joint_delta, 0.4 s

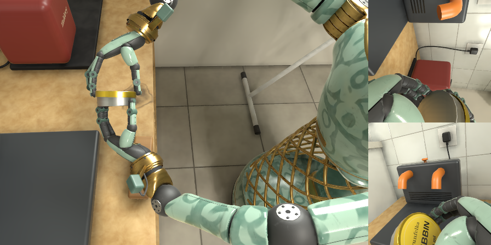R joints 108 36 63 71 -31 -24 21, 555 -65 194, -1 81 -58, 100 1 0, 69, tips 11 -1 105, 18 80 106, 3 81 105. L joints 82 11 56 47 73 -49 -7, 554 -42 177, 3 -80 60, -78 36 52, 64, tips 12 -2 105, 21 -78 106, 3 -79 105. Torso joints 346. Camera 473 274 614, -9 -53 -85, -100 7 6

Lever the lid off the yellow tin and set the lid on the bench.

R589528388615470642583485t507560482i498457493m501477497 L499502501502501501497486t506442479i496541491m500523496
